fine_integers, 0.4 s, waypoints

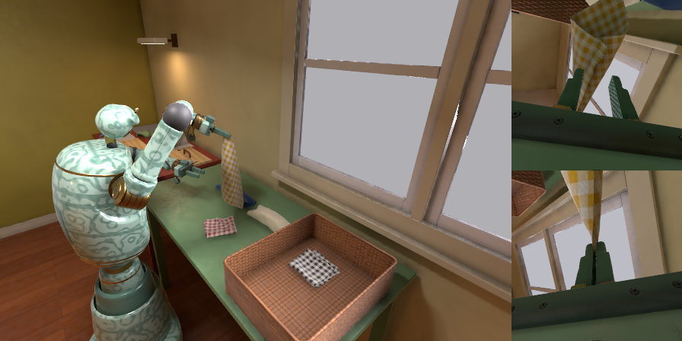R 530 -142 438, 76 -45 -46, 51 86 -1, 2. L 459 29 200, 46 -88 -12, 89 46 1, 36. Base. Camera -72 -1158 819, 54 72 -43, 80 -60 0
53004,-14248,43812,5395,19997,-3378,174,45885,2908,20019,9185,15034,-8018,3577,0,0,0

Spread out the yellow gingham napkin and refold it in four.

52870,-13691,43804,3242,20358,-2082,0,45782,3488,20006,9421,15212,-8107,3577,-1,54,2
